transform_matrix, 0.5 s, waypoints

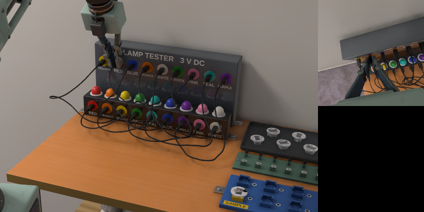R 783 -96 157, 41 -10 -90, -24 -97 0, 11. Camera -472 -319 610, 90 7 -42, 9 -100 2
matrix: 0.878 -0.239 0.415 0.783 -0.217 -0.971 -0.101 -0.096 0.427 -0.002 -0.904 0.157; gripper: 0.011

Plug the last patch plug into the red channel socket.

matrix: 0.878 -0.239 0.415 0.780 -0.217 -0.971 -0.101 -0.096 0.427 -0.001 -0.904 0.162; gripper: 0.022
